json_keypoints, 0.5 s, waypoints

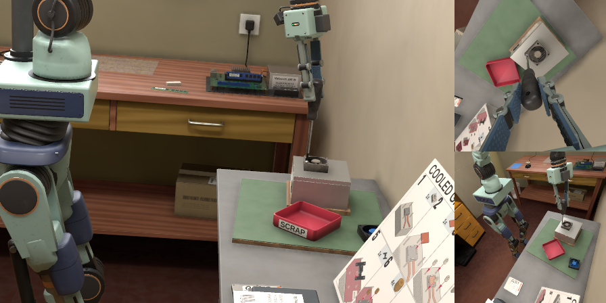R 594 -83 282, 19 -16 -97, 64 77 0, 30. Base. Camera 226 -1705 708, 11 94 -34, 99 -8 8
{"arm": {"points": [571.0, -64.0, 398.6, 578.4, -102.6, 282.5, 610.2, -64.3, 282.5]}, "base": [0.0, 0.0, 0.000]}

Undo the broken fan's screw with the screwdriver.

{"arm": {"points": [608.1, -52.2, 397.4, 591.1, -80.2, 281.6, 610.8, -84.9, 281.6]}, "base": [-0.4, 0.1, 0.000]}
